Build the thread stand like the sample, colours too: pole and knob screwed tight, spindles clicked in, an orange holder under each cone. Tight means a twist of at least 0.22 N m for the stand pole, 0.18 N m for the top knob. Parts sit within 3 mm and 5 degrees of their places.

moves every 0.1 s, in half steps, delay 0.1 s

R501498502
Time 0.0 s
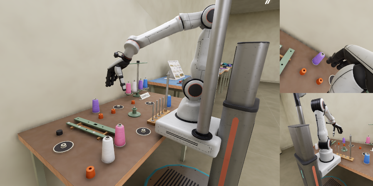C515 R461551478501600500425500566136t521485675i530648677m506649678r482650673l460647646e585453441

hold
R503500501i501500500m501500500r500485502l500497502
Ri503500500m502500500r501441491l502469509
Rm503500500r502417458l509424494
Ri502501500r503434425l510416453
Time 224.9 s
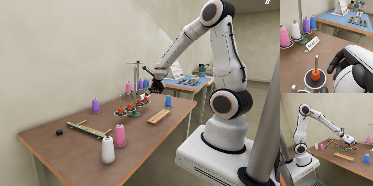C515 R520576521462590521548500588024t523535654i524599656m508562605r486557593l470555584e575457406

hold
hold
R501498497
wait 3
Rt500499502i500501503m500500501
Rt501492511i500512514m500501516
Rt500474521i502530521m498513545
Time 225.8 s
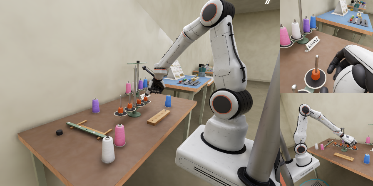C515 R520576521461590521547500588026t523534656i524600659m508562607r486557594l470556584e575457406

Rt502459518i507541515m499554564
Rt500464508i508528506m501582550
Rt497480500i507511500m503558523
Rt497491498i504506499m502532502
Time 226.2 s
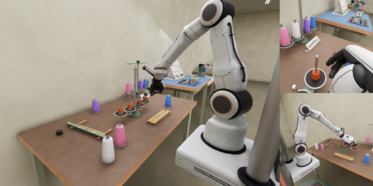C515 R520577521461590521547500588114t525493677i530643678m507615676r486557594l470556584e575457406

Rm500513499
hold
R501498497t499503501i500496501m500498500
R492494481501500497500t499509501i500490501m500490500
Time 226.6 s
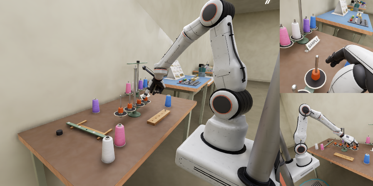C515 R520576521461590521547500588136t522484675i534648677m509649678r486557594l470556584e575457406

R483488458t500511501i500486501m500489500
R472486432498502497500t500512501i500489500m500489500
R464488413497504495500i500490500m500489500
R459492402497504495500t500504500i500490500m500488500
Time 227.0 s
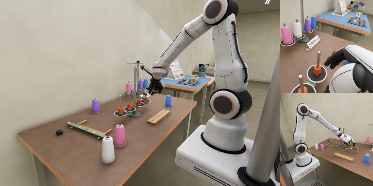C515 R516574510464591521549499587114t521498677i533632678m509634678r486557594l470556584e577455399

R458494397496504498500i500490500m500488500
R458494397496502498500t500502498i500490500m500488500
R458494397496502498500t500508500i500490500m500488500
R460494399495504496500t500511500i500489500m500488500
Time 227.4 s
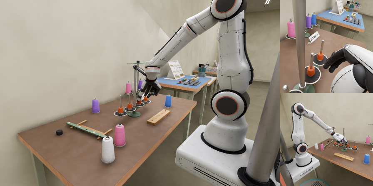C515 R507572488467592522552498586094t522502677i533618678m509618678r486557594l470556584e579454390

R458494397493504497500t500511500i500496500m500495500
R460496396493502497500t500510500i500495500m500496500
R461496398493502497500t500511500
R462494395493502497500t500503500i500499500m500499500
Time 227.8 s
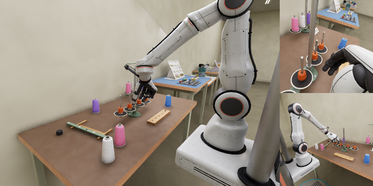C515 R499571468470593522554498584074t521515677i533611679m509610678r486557594l470556584e580453387

R462494395495502496500t500503499i500497499m500497499r500500499
R462494395493504497500i500499500m501500500r499500500
R462496400493504497500t500505500
R463494397492502496500t500504500i500499500m500499500r500500499
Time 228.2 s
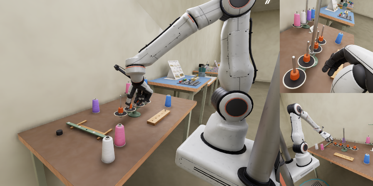C515 R491570445473594521557498582065t522521676i533607678m509607678r486557594l470556584e577454384

R465494396492502496500t500501501i500500499m499500500r501500500
R467494396492504496500t500501500i500501500
R467496396492504496500m500501500
R466498395492502496500r499500500
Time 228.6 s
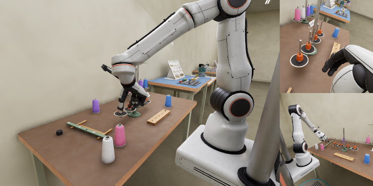C515 R483568420477596519560499580062t522524677i533608678m508608678r486557594l470556584e568455381

R469498395494502495500
R472502396494504495500
R473506394492504496500
R476520402491502494500
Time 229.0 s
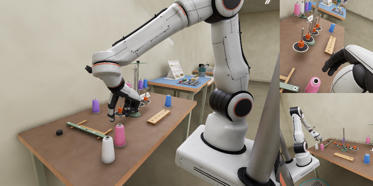C515 R477568399481597518563498578062t522525676i533608678m509608678r486557594l470556584e561458376

R479534410490502492500
R487542439491502494500
R493544468493502497500
R498530489494502499500
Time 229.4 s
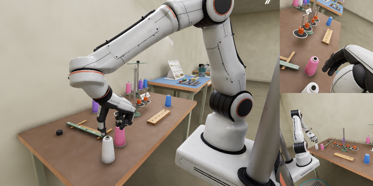C515 R473575380487598514565498576062t522525676i533608678m509608678r486557594l470556584e550463370

hold
hold
hold
R486516515
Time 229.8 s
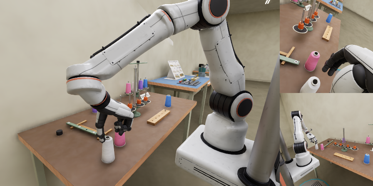C515 R473579379488599512565499576062t522525676i533608678m509608678r486557594l470556584e548464369

R474534525498500501500
R479544519
R491542508
R499526503
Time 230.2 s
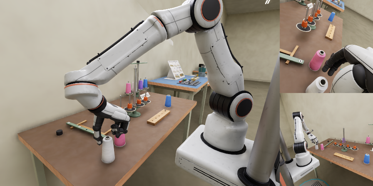C515 R469585382488599511566500576062t522525676i533608678m509608678r486557594l470556584e543467369

hold
hold
hold
hold
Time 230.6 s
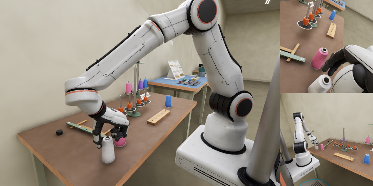C515 R468588383487599511565500576062t522525676i533608678m509608678r486557594l470556584e542468369

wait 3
Rt500505500i500494500m500495500
hold
Ri500494500m500495500
Rt500503500i500494500m500495500
Rt499503500i500494500m500495500
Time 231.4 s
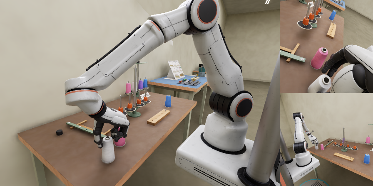C515 R468588383487599511565500576052t522529676i533602678m509603678r486557594l470556584e542468369

Rt499504500i500494500m500495500
Rt500504500i500494500m500495500
Rt500504500i500494500m500495500
Rt500504500i500494500m500495500
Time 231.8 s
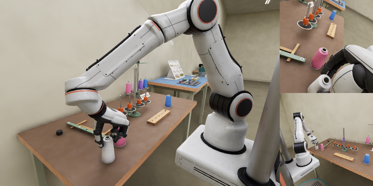C515 R468588383487599511565500576040t521533677i534594679m509596678r486557594l470556584e542468369

Rt500499500i500499499m500495500
Rt500502500i500497499m500499500
Rt501509499i499495499m500498499r500500499l500500499
Rt501515497i499493498m500497498r500500496l501500496
